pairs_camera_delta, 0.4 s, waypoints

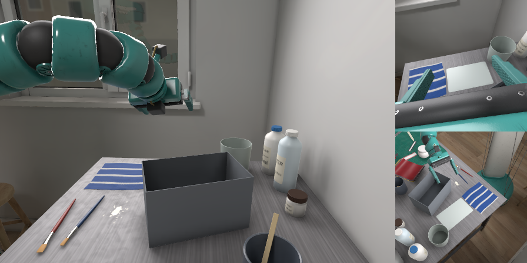R -79 -62 604, 14 24 96, 99 -7 -12, 110. Camera 1146, 1 -95 -31

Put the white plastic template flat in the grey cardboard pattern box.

position x=+11 y=-2 z=+37 rotation rx=-16.3 ry=+14.3 rz=-11.3
